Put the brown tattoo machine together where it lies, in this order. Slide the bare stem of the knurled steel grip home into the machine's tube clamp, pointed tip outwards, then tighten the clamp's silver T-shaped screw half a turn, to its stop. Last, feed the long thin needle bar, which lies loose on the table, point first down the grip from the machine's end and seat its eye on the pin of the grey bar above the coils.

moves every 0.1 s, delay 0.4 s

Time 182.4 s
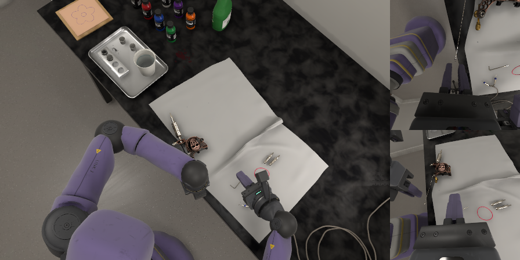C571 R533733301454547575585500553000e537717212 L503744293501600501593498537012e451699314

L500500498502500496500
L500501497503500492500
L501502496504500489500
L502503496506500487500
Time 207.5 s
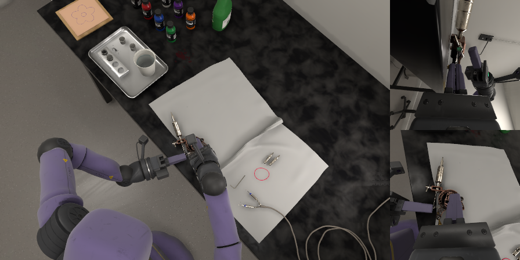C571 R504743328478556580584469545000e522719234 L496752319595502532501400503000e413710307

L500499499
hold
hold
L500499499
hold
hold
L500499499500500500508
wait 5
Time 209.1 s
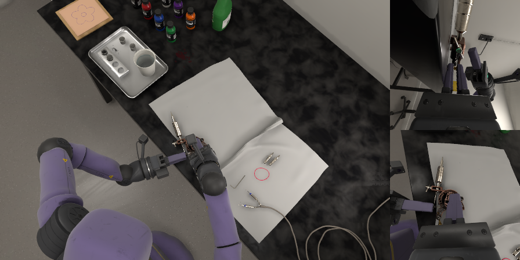C571 R504743328478556580584469545000e522719234 L496752319595502532501400504006e413709307

hold
L499499498
L498500498
hold
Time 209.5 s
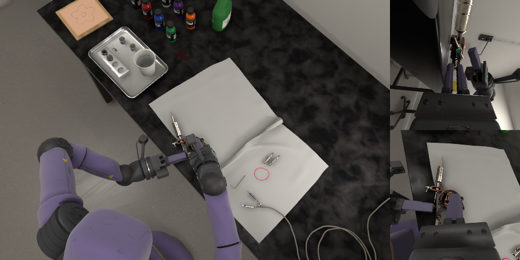C571 R504743328478556580584469545000e522719234 L495752319595502532501400504006e413709307

L498499498
L497499498
hold
hold
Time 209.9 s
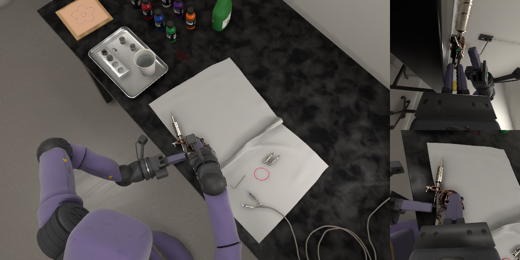C571 R504743328478556580584469545000e522719234 L495752319595502532501400504006e413709307

hold
hold
hold
hold
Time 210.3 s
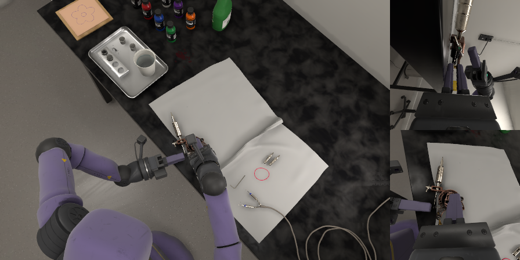C571 R504743328478556580584469545000e522719234 L494752318595502532501400504006e412709307

hold
hold
hold
hold
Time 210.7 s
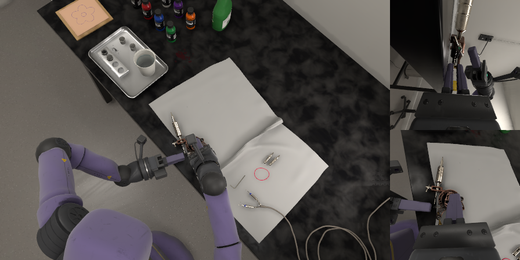C571 R504743328478556580584469545000e522719234 L494752318595502532501400504006e412709307

hold
hold
L498499501500499500500
L498498503
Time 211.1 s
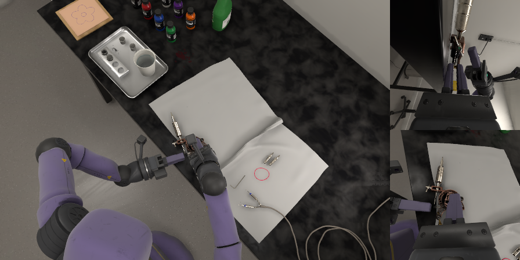C571 R504743328478556580584469545000e522719234 L494752318595502532501400504006e412709307

L498497505501499500500
L498496506501498500500
L499497504
L501498502
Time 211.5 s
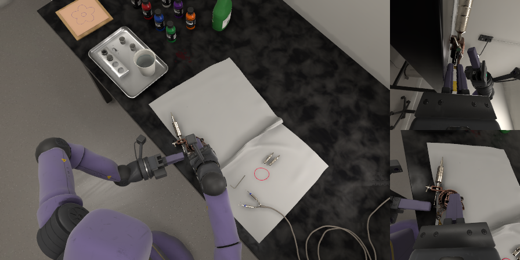C571 R504743328478556580584469545000e522719234 L494752320594502533501400504007e412709307

L502498501
L501499500
L501499500e505499503
hold
